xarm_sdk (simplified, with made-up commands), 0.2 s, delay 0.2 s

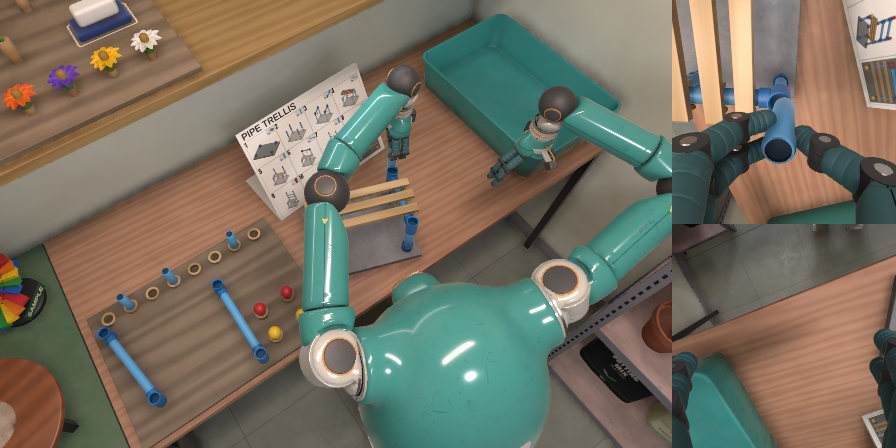R 375 -342 1098, 0 0 -100, 0 100 0, 126, tips 0 -75 146, 12 74 147, -12 74 147. L 538 -66 1087, 0 1 -100, 100 -2 0, 11, tips 0 14 144, 12 -14 146, -12 -15 146. Base. Camera -172 262 2093, 47 -11 -88, -27 -96 -3
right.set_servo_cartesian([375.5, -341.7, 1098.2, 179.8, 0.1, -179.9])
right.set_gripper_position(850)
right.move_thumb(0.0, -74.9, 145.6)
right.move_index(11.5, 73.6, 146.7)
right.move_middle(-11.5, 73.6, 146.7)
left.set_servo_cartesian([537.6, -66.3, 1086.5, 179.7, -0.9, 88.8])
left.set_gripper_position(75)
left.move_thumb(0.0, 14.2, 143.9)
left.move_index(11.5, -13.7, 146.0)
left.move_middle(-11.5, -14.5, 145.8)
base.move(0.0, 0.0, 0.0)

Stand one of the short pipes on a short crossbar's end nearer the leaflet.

right.set_servo_cartesian([375.3, -341.7, 1098.8, 179.8, 0.1, -179.9])
left.set_servo_cartesian([537.1, -66.7, 1080.9, 179.7, -0.7, 88.8])
left.set_gripper_position(0)
left.move_thumb(0.0, -10.8, 129.9)
left.move_index(11.5, 7.3, 136.3)
left.move_middle(-11.5, 8.1, 135.7)
base.move(0.0, 0.1, 0.0)
